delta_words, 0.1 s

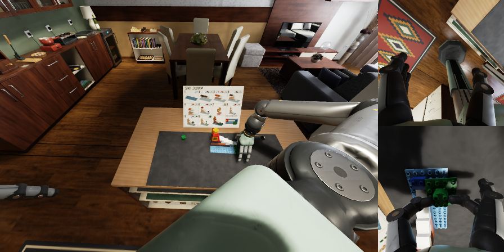R 314 667 420, -2 100 1, -2 1 -100, 25, tips 0 -23 128, 23 80 145, 0 20 130, -23 79 145. L -372 305 37, 1 100 0, 84 -1 54, 126, tips 0 76 145, 23 -74 147, 0 -74 147, -23 -74 147. Base. Head -33 48. Camera 723, 0 74 67, 100 0 0

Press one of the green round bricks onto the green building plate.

R right 3 down 1 near 2 tipaway 0 close 15t500516492i500500500m500473483r500500500 L right 1 B500500500 E500500
